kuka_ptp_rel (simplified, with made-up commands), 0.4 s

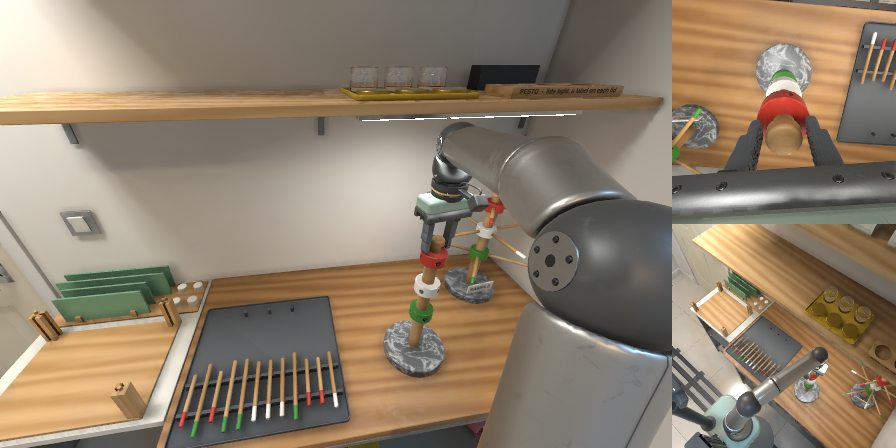R joints 49 14 36 85 -8 84 -22, 489 -162 373, 0 0 -100, -16 99 0, 44. Torso joints 549. Base. Head -9 30. Camera 22 136 725, 85 -13 -51, -15 -99 0

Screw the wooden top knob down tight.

PTP_REL {A1 6.31, A2 1.07, A3 8.12, A4 0.07, A5 -2.14, A6 0.08, A7 -45.64}
SET_torso({t1 -1.5})
